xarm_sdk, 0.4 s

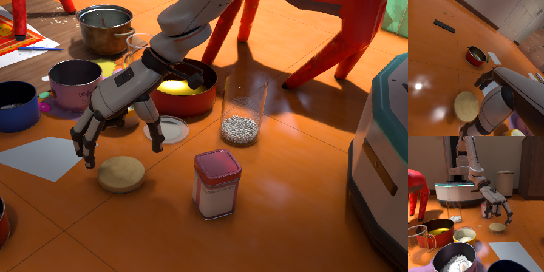R 765 -179 78, -1 0 -100, 98 22 -1, 121, tips 22 -5 176, 34 137 178, 9 137 178, -14 57 94, -30 55 84. Camera 734 583 713, -14 -78 -61, -99 13 7
arm.set_servo_cartesian([764.7, -179.3, 78.4, -179.4, -0.3, 102.6])
arm.set_gripper_position(752)
arm.move_thumb(21.7, -4.8, 176.5)
arm.move_index(33.6, 137.0, 177.7)
arm.move_middle(8.9, 137.2, 177.7)
arm.move_ring(-13.9, 56.9, 93.8)
arm.move_little(-30.0, 55.1, 84.3)

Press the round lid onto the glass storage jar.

arm.set_servo_cartesian([767.9, -180.3, 75.6, -180.1, 0.1, 102.1])
arm.set_gripper_position(753)
arm.move_thumb(21.8, -5.2, 176.4)
arm.move_index(34.0, 136.3, 177.7)
arm.move_middle(8.6, 137.9, 177.6)
arm.move_ring(-14.0, 57.1, 94.0)
arm.move_little(-29.5, 55.0, 84.2)
